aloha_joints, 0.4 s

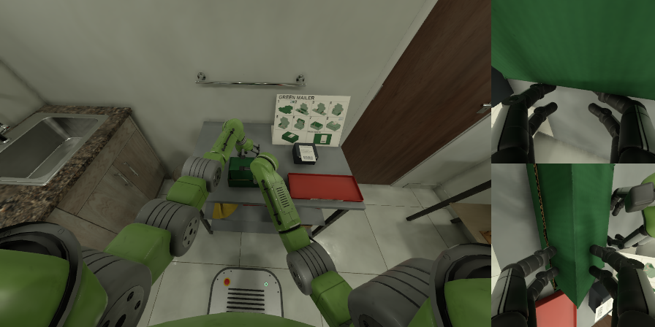R joints -23 -19 65 64 18 -96 51, 568 -41 914, 51 1 -86, 86 1 51, 48, tips 18 -32 147, 18 33 147, -18 33 147, -18 -31 147. L joints -11 50 14 19 41 -80 -63, 720 1 866, 21 -34 -92, 7 94 -33, 50, tips 19 33 147, 18 -33 147, -18 -33 147, -18 33 146. Torso joints 732. Base. Camera 109 3 1571, 61 3 -79, 5 -100 0
[-0.188, 0.877, 0.245, 0.329, 0.718, -1.394, -1.106, 0.40, 0.019, 0.033, 0.147, 0.018, -0.033, 0.147, -0.018, -0.033, 0.147, -0.018, 0.033, 0.146, -0.407, -0.340, 1.132, 1.108, 0.311, -1.678, 0.889, 0.38, 0.018, -0.032, 0.147, 0.018, 0.033, 0.147, -0.018, 0.033, 0.147, -0.018, -0.031, 0.147, 0.732, 0.000, 0.000, 0.000]

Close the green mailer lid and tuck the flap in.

[-0.188, 0.872, 0.250, 0.332, 0.719, -1.397, -1.106, 0.40, 0.019, 0.033, 0.147, 0.018, -0.033, 0.146, -0.018, -0.033, 0.146, -0.018, 0.033, 0.146, -0.409, -0.353, 1.154, 1.103, 0.346, -1.724, 0.900, 0.52, 0.018, -0.042, 0.147, 0.018, 0.042, 0.147, -0.018, 0.041, 0.147, -0.018, -0.041, 0.147, 0.732, 0.000, 0.000, 0.000]
